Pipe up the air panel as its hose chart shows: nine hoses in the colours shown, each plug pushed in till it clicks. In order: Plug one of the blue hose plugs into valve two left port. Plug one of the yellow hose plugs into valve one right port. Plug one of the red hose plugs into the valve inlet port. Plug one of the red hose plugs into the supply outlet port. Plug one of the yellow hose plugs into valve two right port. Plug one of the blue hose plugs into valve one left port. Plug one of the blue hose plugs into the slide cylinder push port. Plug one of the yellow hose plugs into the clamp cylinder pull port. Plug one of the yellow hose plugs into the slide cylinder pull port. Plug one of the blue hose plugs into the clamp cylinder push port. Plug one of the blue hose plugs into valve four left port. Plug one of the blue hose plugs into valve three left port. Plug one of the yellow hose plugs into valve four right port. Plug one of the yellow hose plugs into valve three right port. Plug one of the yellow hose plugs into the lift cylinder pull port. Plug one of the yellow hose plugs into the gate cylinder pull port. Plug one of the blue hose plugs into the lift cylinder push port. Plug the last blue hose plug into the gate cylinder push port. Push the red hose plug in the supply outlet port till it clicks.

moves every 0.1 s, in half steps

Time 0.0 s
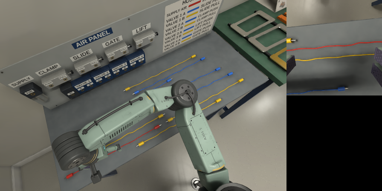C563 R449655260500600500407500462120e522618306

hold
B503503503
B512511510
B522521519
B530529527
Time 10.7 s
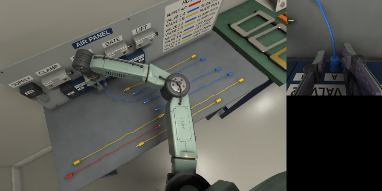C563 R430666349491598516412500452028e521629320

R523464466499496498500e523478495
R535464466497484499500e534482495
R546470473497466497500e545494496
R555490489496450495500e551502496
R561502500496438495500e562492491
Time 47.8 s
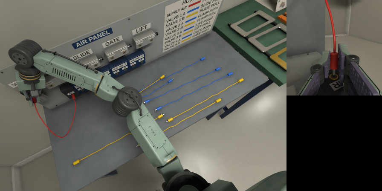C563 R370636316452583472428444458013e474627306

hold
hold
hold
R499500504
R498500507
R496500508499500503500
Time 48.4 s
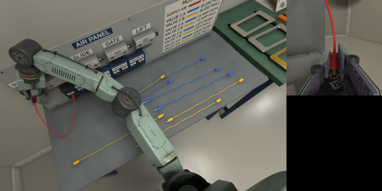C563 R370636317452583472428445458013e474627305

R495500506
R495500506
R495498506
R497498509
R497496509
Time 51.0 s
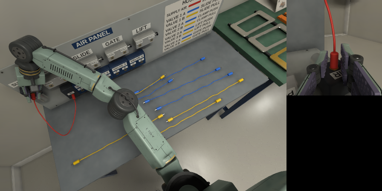C563 R368635320451583472429444458022e471625303

R501502491504510501500
R503502489505512503500
hold
hold
hold
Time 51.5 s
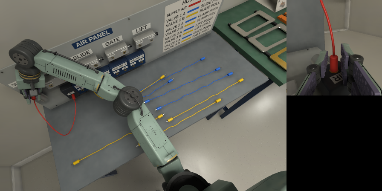C563 R369635319449583477427444461022e475627306

R500500500498500501478
hold
R500500500500500500500
hold
hold
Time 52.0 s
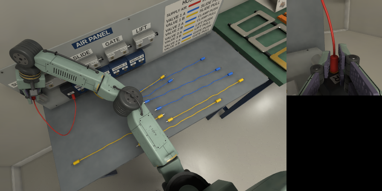C563 R369635319449583477427444461013e475627306

hold
hold
hold
R499500503
R497500505
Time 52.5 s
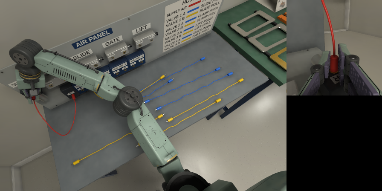C563 R369635319449583477427444461013e475627306

R495500510
R492500513
R492500515
hold
R494502508
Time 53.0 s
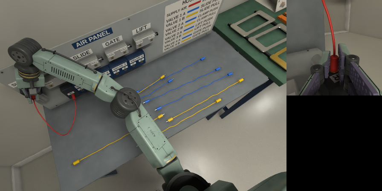C563 R368635319450583475427444461013e473626304

R498502501e518500511
R501502497
hold
hold
R502500499500500500515
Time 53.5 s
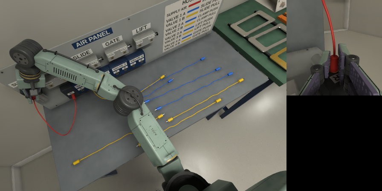C563 R368635319449583477427444461013e476626306

hold
hold
hold
R499500498
R507492496
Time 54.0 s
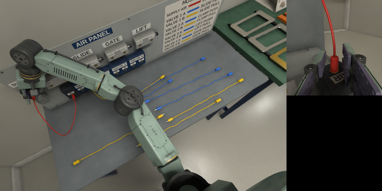C563 R369635319449583477427444461028e476627307

R518484490
R541472483499504496500
R562466478498508494500
R586474479494514487500
R605488486491524480500
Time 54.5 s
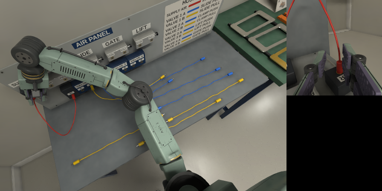C563 R381629315451584479423446466028e486626312

R617504490490532476500e585492530
R621514491490534474500e590494526
R626522493489536472500e593498521
R622524493490538474500e593494515
R624530494491540473500e604472505
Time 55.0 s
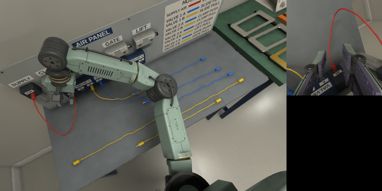C563 R412633313464592485407463498028e511625318

R622530493493538473500e602472497
R622536495495540472500e597484494
R622538493496542474500e594494491
R620542493498542475500e590494486
R620544493498542475500e593496481
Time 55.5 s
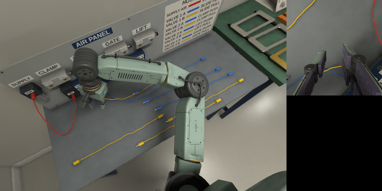C563 R443642311481598493407484533028e537621317

R618546494501542477500e600472464
R616550495503542478500e602464453
R618552494503542478500e596474451
R616554495504542480500e587488451
R609554494507542481500e579494452
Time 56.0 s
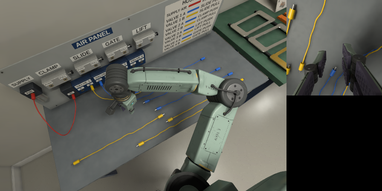C563 R474655310498600501424498565028e563616306

R609556494508542481500
R605556494511540482500
R595554495510538484500
R572540496508528487500
R546524498506518492500
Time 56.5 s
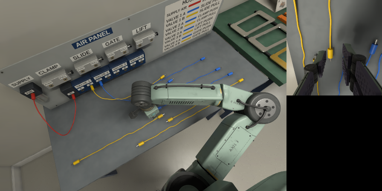C563 R499669308513599508451500587028e580617293

R523512499
hold
R500500500499500498500
hold
R500502500
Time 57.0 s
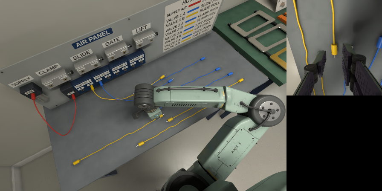C563 R502671308516598508454500589028e582617292

R503514501
R505530503500498500500
R508548504500494500500
R510558505500492500500
R508554504e511526501
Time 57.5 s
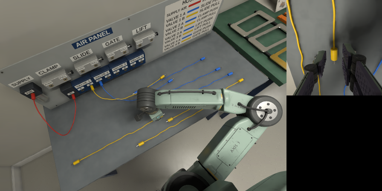C563 R504680309516598508451500587028e584622292

R504542501500498500500e506514500
R502528499
R502516499
hold
R500502500
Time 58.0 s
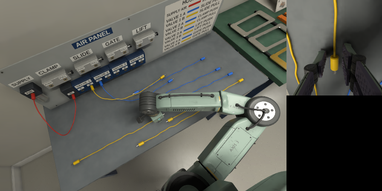C563 R504687309516598509450500587028e584624292

hold
R500502500500500500472
hold
hold
hold
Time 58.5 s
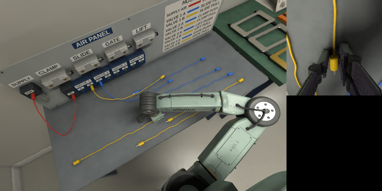C563 R504687309515598509450500587014e585625292

hold
R500500500
hold
hold
hold
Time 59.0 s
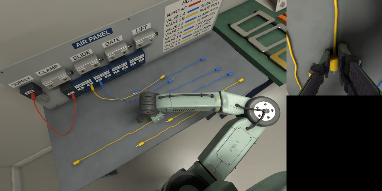C563 R504687309515598509450500587013e584624292

hold
R500492500500498500500
R496480501500496500500
R482464510498484501500
R465454522496470501500
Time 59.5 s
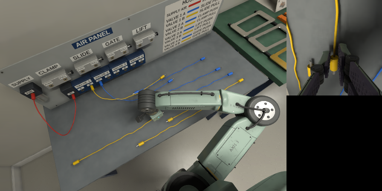C563 R502682311514599509444500583013e584623293

R441450538495450504500
R423452548495434504500
R414456553497426503500e433500553
R412458553499426504500
R410462554501426504500
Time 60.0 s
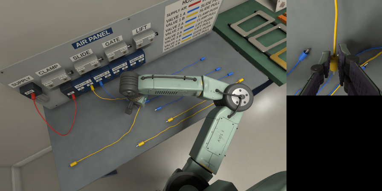C563 R481669323505599511407501536013e568623305

R408468554503424503500
R405472558505424503500e424506539
R405476558505424503500e422502533
R409484556507428502500e429508529
R413490557509432501500e431514526
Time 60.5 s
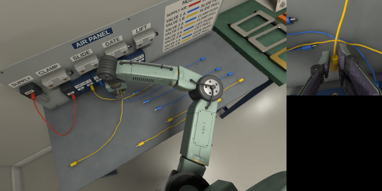C563 R456663337495599514405500469013e548625315

R431502553507450502500e443512518
R447512551507468502500e454508513
R465518547504486501500
R477518541503496501500
R487516531
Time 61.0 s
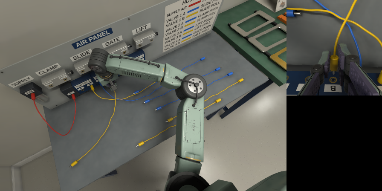C563 R445666349492599515413500450013e536628319

R492512519
R497506509
hold
hold
hold
R497500505
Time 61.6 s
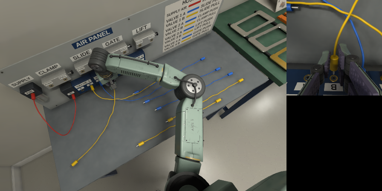C563 R444667351491598516413500451013e535629319

R494500513500498500500
R494500513
R495500510
R495500510
R494500513
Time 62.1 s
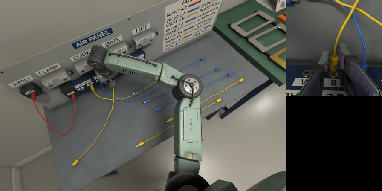C563 R443667354491598515413500450013e532630319

R492500515
R491500518
R490500520
R490500520
R491500518
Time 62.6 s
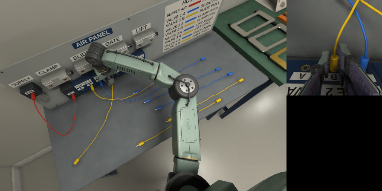C563 R441667357492599514414500450013e529630320

hold
R499500504
R501500497e514494498
hold
R501500497
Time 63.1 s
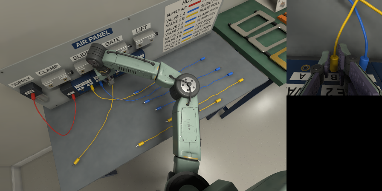C563 R441667357491598516414500450013e530629320

hold
hold
R501498497500500500515
hold
hold
hold
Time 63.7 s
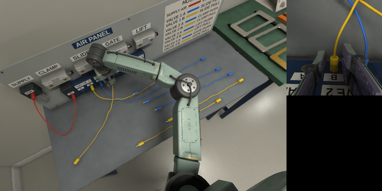C563 R441667357491598516414500450028e530629320

hold
hold
R503496497
R505490490
R514476477
R524462463499496498500
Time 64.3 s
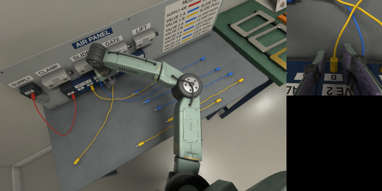C563 R443664353491598516414500450028e532628319

R543462457499484498500
R564474458497468497500e567494485
R586490460496452495500e586500479
R599500462496440495500e601494468
R605508462494436495500e602510465
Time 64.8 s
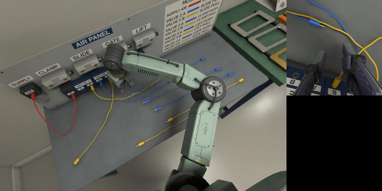C563 R464660343489599511439502421028e550626314

R608514463495432497500e601524461
R606520464495432497500e600516451
R608522463496432499500e599518443
R608522463497432499500e592520439
R606526464496432501500e588526434
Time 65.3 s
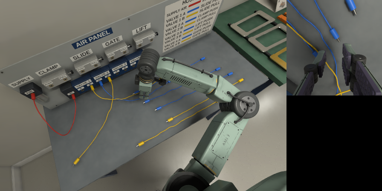C563 R491665333487599501495501400028e577632302

R606528464497432503500e582520428
R600528466497434505500e573520426
R585524471499444503500e559518435
R558518479499462503500e539500450
R534512489498478501500e524488465
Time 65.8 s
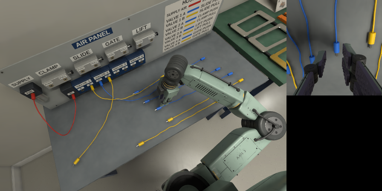C563 R512671326484599493540500408028e594636284

R513504496500490500500
hold
hold
hold
R498516501
R495532497
